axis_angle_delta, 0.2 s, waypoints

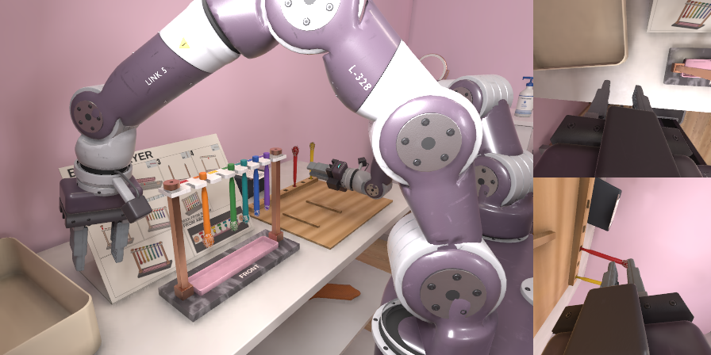R 580 -323 124, 100 1 1, -1 54 84, 20. L 467 410 205, 24 12 -96, -16 -97 -16, 42. Base. Camera -13 567 486, 63 -70 -35, -75 -67 -1

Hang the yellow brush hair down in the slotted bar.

right position: 2.6 -5.3 -1.4; rotation: -1.00 -0.01 0.07 20.6
left position: 0.0 0.0 0.0; rotation: 0.84 -0.50 0.21 0.1
base: 0.0 0.0 0.0
